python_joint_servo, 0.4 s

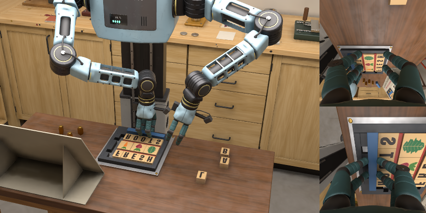R joints 54 -1 -109 93 -127 79 -71, 234 83 47, -1 -2 -100, 100 -8 -1, 15, tips 19 -16 130, 19 15 131, -19 15 130, -19 -16 130. L joints 74 72 -108 120 -98 51 41, 350 215 129, -2 -32 -95, 100 -9 1, 45, tips 19 31 131, 19 -31 131, -19 -31 131, -19 31 131. Torso joints 910. Base. Camera 1584 391 991, -84 -16 -51, -19 98 0
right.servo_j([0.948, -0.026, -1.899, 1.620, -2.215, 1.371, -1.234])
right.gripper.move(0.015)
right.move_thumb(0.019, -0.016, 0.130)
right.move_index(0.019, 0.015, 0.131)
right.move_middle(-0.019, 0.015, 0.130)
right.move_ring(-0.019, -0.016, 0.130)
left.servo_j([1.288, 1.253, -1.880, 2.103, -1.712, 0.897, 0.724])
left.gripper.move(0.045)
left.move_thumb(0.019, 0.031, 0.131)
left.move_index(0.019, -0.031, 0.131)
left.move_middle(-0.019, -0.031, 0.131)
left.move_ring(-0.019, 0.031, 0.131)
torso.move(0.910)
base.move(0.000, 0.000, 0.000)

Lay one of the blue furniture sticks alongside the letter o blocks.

right.servo_j([0.946, -0.004, -1.903, 1.642, -2.235, 1.346, -1.228])
right.gripper.move(0.000)
right.move_thumb(0.019, -0.009, 0.128)
right.move_index(0.019, 0.004, 0.127)
right.move_middle(-0.019, 0.006, 0.127)
right.move_ring(-0.019, -0.006, 0.126)
left.servo_j([1.288, 1.254, -1.880, 2.102, -1.711, 0.896, 0.722])
left.gripper.move(0.046)
left.move_middle(-0.019, -0.030, 0.131)
left.move_ring(-0.019, 0.030, 0.131)
